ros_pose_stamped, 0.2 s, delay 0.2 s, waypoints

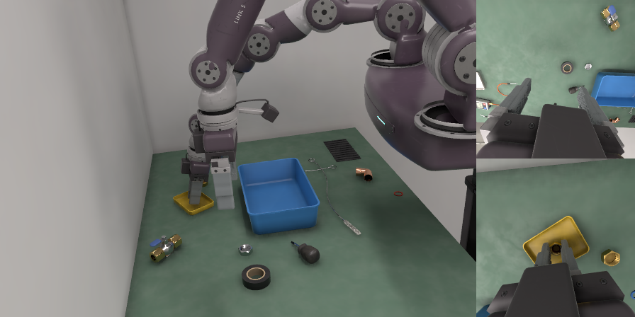R 594 -246 822, 25 7 -97, 26 -97 -1, 24. L 442 155 1071, 0 0 -100, 0 -100 0, 94. Base. Camera 349 881 1476, 8 -90 -43, -99 -5 -10
right_pose: {position: {x: 0.5937, y: -0.2459, z: 0.8222}, orientation: {x: -0.983, y: -0.130, z: -0.129, w: 0.020}}
right_gripper: {position: 0.0237}
left_pose: {position: {x: 0.4424, y: 0.1550, z: 1.0709}, orientation: {x: -1.000, y: 0.000, z: 0.001, w: 0.000}}
left_gripper: {position: 0.0940}
base: {forward: 0.0000, left: 0.0000, turn_left: 0.000}

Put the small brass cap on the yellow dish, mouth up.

right_pose: {position: {x: 0.5934, y: -0.2467, z: 0.8512}, orientation: {x: -0.984, y: -0.124, z: -0.127, w: 0.019}}
right_gripper: {position: 0.0297}
left_pose: {position: {x: 0.4424, y: 0.1550, z: 1.0708}, orientation: {x: -1.000, y: 0.000, z: 0.000, w: 0.000}}
base: {forward: 0.0004, left: 0.0004, turn_left: 0.000}
